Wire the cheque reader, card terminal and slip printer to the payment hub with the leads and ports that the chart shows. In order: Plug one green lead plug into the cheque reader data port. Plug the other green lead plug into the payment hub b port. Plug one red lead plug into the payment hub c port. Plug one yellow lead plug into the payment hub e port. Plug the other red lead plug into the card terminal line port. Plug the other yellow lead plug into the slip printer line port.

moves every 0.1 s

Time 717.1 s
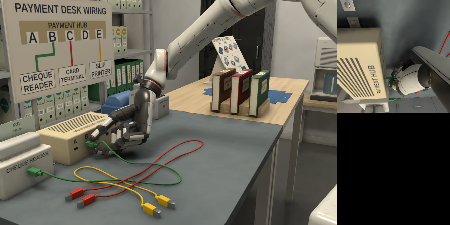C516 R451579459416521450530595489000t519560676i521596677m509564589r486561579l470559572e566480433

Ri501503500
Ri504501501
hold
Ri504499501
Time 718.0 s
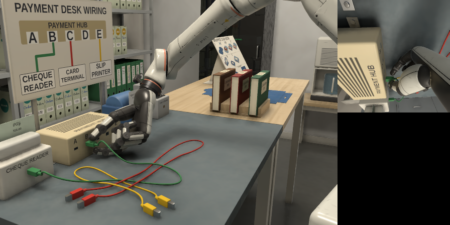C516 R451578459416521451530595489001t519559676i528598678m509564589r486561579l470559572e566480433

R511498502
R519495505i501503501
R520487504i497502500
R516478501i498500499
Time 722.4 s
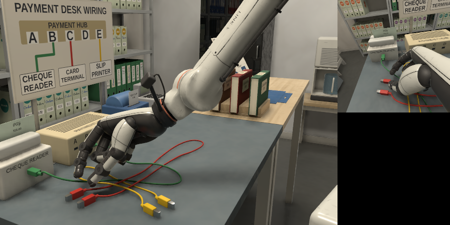C516 R457582410453576455430499572001t519559676i530599678m509564589r486561579l470559572e580459401

R492517491
R498514497
R501507500
hold
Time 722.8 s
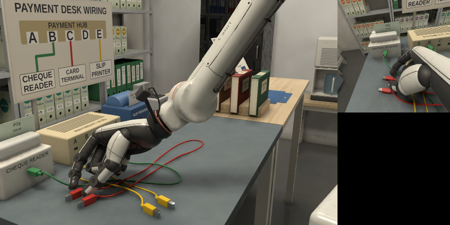C516 R456587408453575454430499571001t520559676i530599678m509564589r486561579l470559572e575462401

hold
Rt501499501i493503500m499498517r500496515l500496513
R502500500t501501501i491501500
Ri493499500m500499512
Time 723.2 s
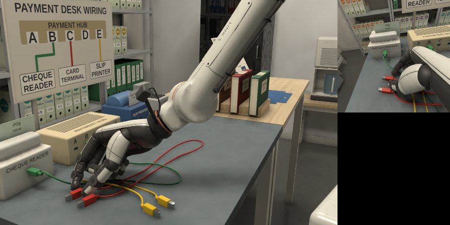C516 R456587408453575455430499571000t521560676i522600678m508562605r486557593l470555584e575462401

Rt500502500i498497500
Rt500503500i500495500
Ri500495500
Rt500503500i500495500
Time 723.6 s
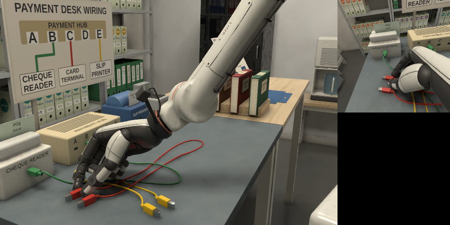C516 R456587408453575455430499571000t522562677i522595678m509562606r486557594l470555585e575462401

Ri500495500
Ri500494500
Rt499505498i500494498m500500499r500500499
Rt501516495i502485496m500500496r500500496l501501497
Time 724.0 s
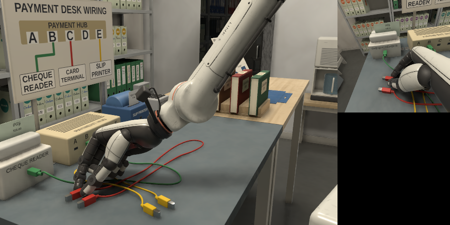C516 R456587408453576455430499571000t522563677i522592678m509562605r486557593l470555585e575462401

Rt501523491i503478493m500499495l501501496
Rt502525490i504477493m500500495r500500496l501501496
Rt501517493i503483495m500500495r500500496l501501496
Rt500511496i501489497m500500495r500500496
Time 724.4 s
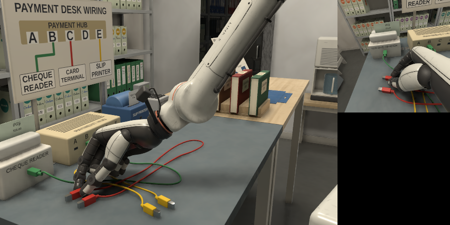C516 R456587408453576455430499571000t522565676i522592678m509562598r486557588l470557579e575462401

Rm500500496r500501496l500501497
Rm500500496r500501496l500501497
R501497500m500500496r500501496l500501497
R501490500m500500496r500501496l500501497
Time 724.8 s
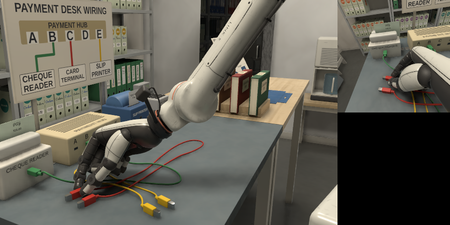C516 R456587408453576455430499571000t522564677i521592678m510562592r486558583l470558575e575461401

R501481501499501500500
R502479506495503499500m500502498r499502498l500501498
R504483512492505498500t501513496i502487497
R504488515489507497500t501515495i502485496m500502499r499502499
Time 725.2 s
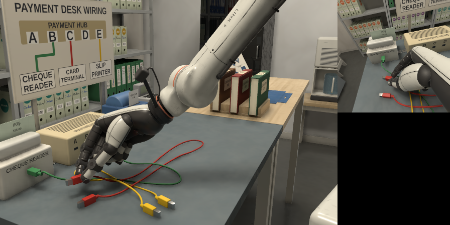C516 R456579411452572451434507575000t522564677i521592678m510563590r486560580l469560573e580459401

R505490516488509497500t501518493i503482495
R505491517487509497500t501520492i503479494r500501499
R505492517488509497500t502522491i504477493
R505493517488509496500t502524490i504475492
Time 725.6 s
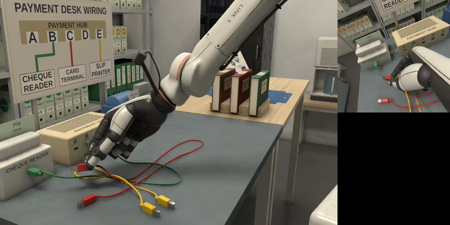C516 R458575418448565445446525580000t522565676i521592678m510564589r486561580l469560572e583458403

R505492516487509496500
R506492516487508496500
R506492518486509496500
R506492519485510496500
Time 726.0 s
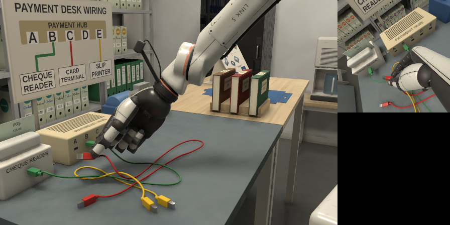C516 R460572425444556439458544579000t522565676i521592678m510564589r486561579l469560572e585458405

R507493519485510496500
R507494519485510495500
R507495519485511495500
R506495520484511496500
